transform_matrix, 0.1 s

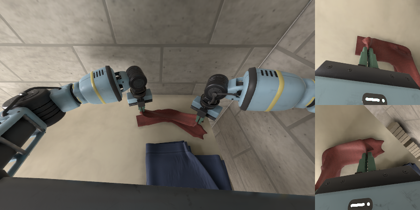R 487 -189 76, -1 0 -100, -61 -79 1, 4. L 542 107 75, 5 1 -100, 32 -95 1, 4. Base. Head 3 49. Camera 188 4 519, 66 3 -75, 5 -100 0
right matrix: 0.792 -0.610 -0.007 0.487 -0.610 -0.792 -0.003 -0.189 -0.004 0.007 -1.000 0.076; gripper: 0.004
left matrix: 0.945 0.322 0.055 0.542 0.322 -0.947 0.011 0.107 0.055 0.007 -0.998 0.075; gripper: 0.004
base: 0.000 0.000 0.000
head: 0.051 0.849

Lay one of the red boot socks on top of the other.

right matrix: 0.794 -0.609 -0.008 0.484 -0.609 -0.794 -0.004 -0.189 -0.004 0.008 -1.000 0.072; gripper: 0.006
left matrix: 0.945 0.322 0.046 0.539 0.322 -0.947 0.011 0.105 0.047 0.005 -0.999 0.071; gripper: 0.007
head: 0.049 0.849
